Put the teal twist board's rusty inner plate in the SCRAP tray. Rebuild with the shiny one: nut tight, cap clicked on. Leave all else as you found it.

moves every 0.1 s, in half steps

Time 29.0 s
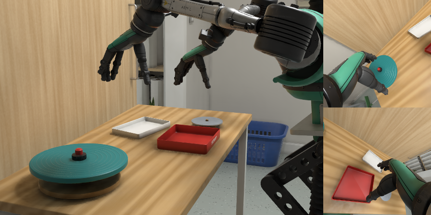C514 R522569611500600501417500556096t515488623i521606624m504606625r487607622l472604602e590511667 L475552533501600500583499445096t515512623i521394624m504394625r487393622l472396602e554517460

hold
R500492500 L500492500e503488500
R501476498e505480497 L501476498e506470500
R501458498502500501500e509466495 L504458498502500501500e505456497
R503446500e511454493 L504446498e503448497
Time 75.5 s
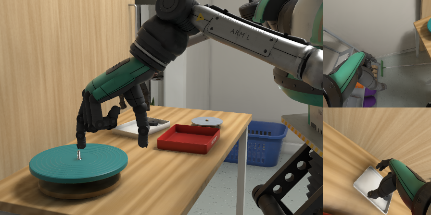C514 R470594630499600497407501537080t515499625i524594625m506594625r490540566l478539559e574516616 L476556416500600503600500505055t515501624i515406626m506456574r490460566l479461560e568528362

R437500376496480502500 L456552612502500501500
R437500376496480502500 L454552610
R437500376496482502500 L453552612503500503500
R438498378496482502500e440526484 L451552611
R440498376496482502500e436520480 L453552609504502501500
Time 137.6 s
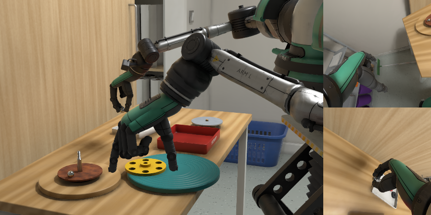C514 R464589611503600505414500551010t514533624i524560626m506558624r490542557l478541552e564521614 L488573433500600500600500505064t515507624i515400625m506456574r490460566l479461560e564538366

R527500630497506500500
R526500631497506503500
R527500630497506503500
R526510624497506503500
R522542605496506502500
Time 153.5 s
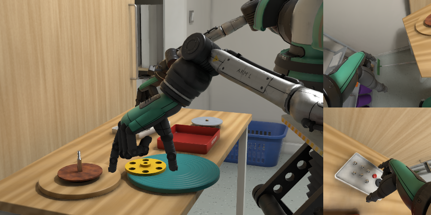C514 R483601648501600500419500559070t515488623i515602625m506544574r490540566l478539559e576514616 L488573433500600500600500505064t515507624i515400625m506456574r490460566l479461560e564538366

hold
R500496497t500510502i500496501 L497500503t500496500i500505500
R496482489497496500500t500515502i500490501 L488506521502500501500t500491500i500510500
R486468473494492500500t500517501i500488500e512496502 L473514545506500502500t500488500i500513500
R471472439492486504500t500512500i500492499 L454526579510500501500t500488500i500512500
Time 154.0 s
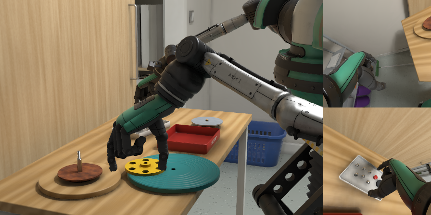C514 R481597644500600498417501556048t515504624i515591626m506544574r490540566l478539559e577513616 L484575439500600503600500505047t515496624i515412625m506456574r490460566l479461560e560542369

R455484405489482504500t500511500i500491500 L439534603514500499500t500488500i500512500
R449496387487478503500i500488500 L432536615516500500500t500495500i500505500
R446498384487478503500t500506500 L431538617516500503500t500497500i500504500
R449500384489480504500i500496500 L432536618516500503500t500497500
R449500384489480504500t500503500i500497500 L434536617516500503500e443528593
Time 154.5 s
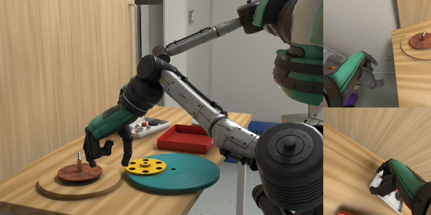C514 R469596615498599488408503539032t515514624i515579626m506544574r490540566l478539559e572517616 L467584469500599516600499505033t515486625i515421625m506456574r490460566l479461560e541556391

R449500384487478503500t501512498i501488498m500500497r500501498l501500498 L432536615516500503500i500504500e449518595
R449500384486478504500t500501500i500497500m500500501r501500500l501500500 L432538615516500503500t500492499i501510499m500500498r500500498l500500498e456514599
R449500384488480505500i499504500m500500501r500500501l500500501 L432538618516500503500t500499500i500499500m500500501r500501500l500500499e462510604
R449502384489480504500 L434540617516498503500m500500501l500500501e465504607
R447500385489480504500 L433544614516498503500r500500501l500500501
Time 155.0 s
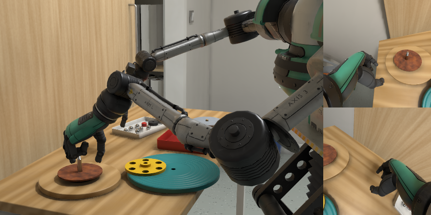C514 R456596585499598478402504521029t515516624i515578625m506544574r490540566l478539559e561525613 L450594499500596528600499505029t515484624i515423625m506456574r490460566l479461560e529559417

R447500385486478504500t500499500i500501500 L441552602516498503500
R447500385486478504500e439532470 L459554567513500503500
R449502384489480504500e436530464 L479548532
R450510385489480504500e434532458 L492532506505498504500
R455522395489480504500 L498518499
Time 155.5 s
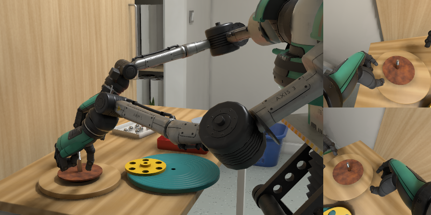C514 R443598555502595468400502502030t515516624i515578625m506544574r490540566l478539560e545534604 L442605511498594535600500505030t515484625i515422625m506456574r490460566l479461560e527559433

R468530429492484504500 L500508497
R486536467495490503500
R496528492
R500516500
R502506501499500502500
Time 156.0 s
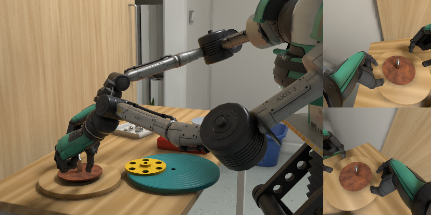C514 R439604548502593465400500496030t515516624i515578625m506544574r490540566l478539560e539539598 L442605511498593535600501505030t515484625i515422625m506456574r490460566l479461560e528560433

hold
L500500500501500498500
hold
hold
hold
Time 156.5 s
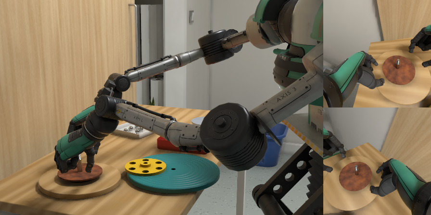C514 R439604549502593464400500496030t515516624i515578625m506544574r490540566l478539560e539539598 L442606511498593536600500505030t515484625i515422625m506456574r490460566l479461560e528560433

R498518493 L500520506
R497538487 L501542508
R499548489 L501552508
R498540496 L500542503
R500526500 L502528501
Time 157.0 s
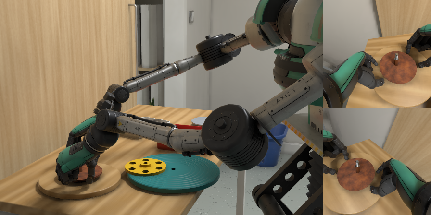C514 R439613547502593464400500496030t515516624i515578625m506544574r490540566l478539560e538543595 L442615513499593536600500505030t515484625i515422625m506456574r490460566l479461560e529561437

R501512498 L501516498
R503506500
hold
hold
R502502494 L500500506t499501500
R502498488i500500501 L501496511
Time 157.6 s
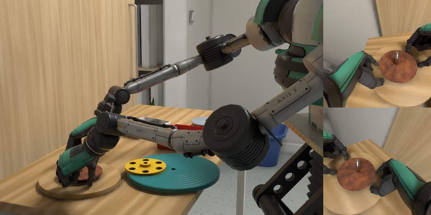C514 R439613547501593464400499496030t515515624i515578625m506544574r490540566l478539560e538544595 L442615513498593536600500505030t515484624i515422625m506456574r490460566l479461560e529561438

R500496484 L500496516e494490508
R500496484 L498496514t500501500e491486505
R502498486 L500498513e491488505
R502498488 L501498511t501500500e493490505
Ri501500499 L501498508
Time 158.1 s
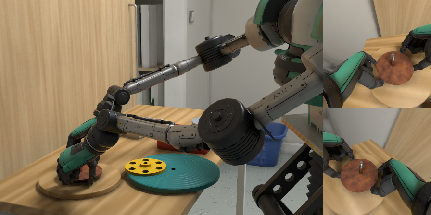C514 R439613544502593465400500496031t513515624i514579626m506544574r490540566l478539560e537544595 L442615516498593536600500505032t513485624i514421625m506456574r490460566l479461560e527559439

Lt503499500
Rt503501500 Li501502500
Ri501498500 Lt504499500
Rt504501500
R500494494t503503500i501497500m500500499r500500499 L500492506t504498500
R500488494t502503500m500500498r500500498l501500498 L500488506t503497500i501503500m500500498r500500499l500500499e494492495
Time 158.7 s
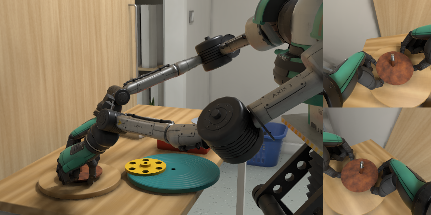C514 R439613544502594465400501496032t513515624i514580625m506544574r490540566l478539559e537544595 L442615516499593536600500505032t513486624i514421625m506456574r490460566l479461560e527558439

R500482494m500500497r500500497 L502480504m500500497r500500498l500500498e491488489
R500474494l500500498 L502474504r500500497e489486488
R500468494 L503468505m500500498l500499498e491488489
R500460494 L502462504e492488491
R500456494 L502456504
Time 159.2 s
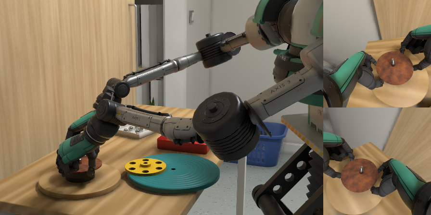C514 R439606544502593465400500496031t512515624i514579625m506544571r490540563l478539557e538542596 L442609516498593536600500506032t513485624i514421625m506456571r490460563l478460557e525556436

R500452494 L500450506
R500450494 L503448505502502501500
R500446494 L502446504
R500444494 L502446504
R500446494 L502446504
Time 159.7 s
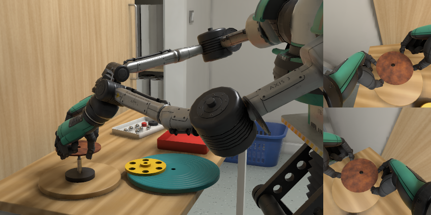C514 R439594544502594465400500496031t512515624i514579625m506544571r490540563l478539557e538538598 L442597516498593536600500505032t513485624i514421625m506456571r490460563l478460557e523553434

R500458494 L503458505
R500474494 L503474505
hold
R500492494 L502492504
hold
hold
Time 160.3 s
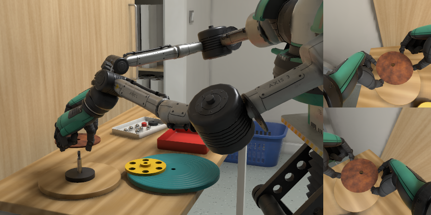C514 R439590544502593464400500496031t512515624i514579625m506544571r490540563l478539557e538536599 L442593516498593536600500505032t513485624i514421625m506456571r490460563l478460557e522551433

B500499499
B499493493
B498485484
B496477475
B495469467
